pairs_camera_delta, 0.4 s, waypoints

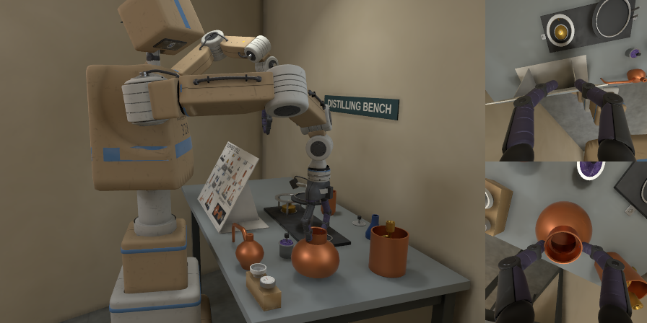R 202 192 1017, 1 98 20, 68 -16 72, 51, tips 0 -39 146, 0 29 146. L 90 -121 1418, 1 98 20, 15 20 -97, 26, tips 0 22 146, 0 -21 147. Base. Camera 525, -1 -98 -21

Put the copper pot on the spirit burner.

R: position x=+6 y=-64 z=-65 rotation rx=-0.1 ry=+0.0 rz=+0.0 grip=-15 thumb thumb_x=+0 thumb_y=+23 thumb_z=-5 index index_x=+0 index_y=-31 index_z=-11 | L: position x=+0 y=+0 z=-1 grip=-1 thumb thumb_x=+0 thumb_y=+0 thumb_z=+0 index index_x=+0 index_y=+1 index_z=+0 | base forward=+0 left=+0 turn_left=+0.0
